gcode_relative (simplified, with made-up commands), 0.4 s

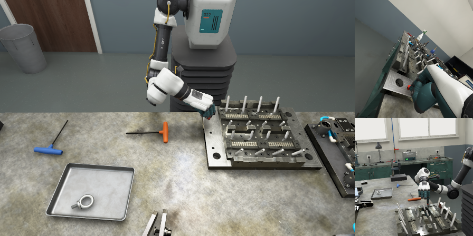R 446 -36 47, 8 30 -95, 24 92 31, 0, tips 21 44 81, 17 48 125, 6 44 75, -10 40 66, -22 39 60. Camera 1022 -208 686, -66 6 -75, 5 100 5

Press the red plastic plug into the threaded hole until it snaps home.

G91 G1 X0.2 Y2.0 Z14.6
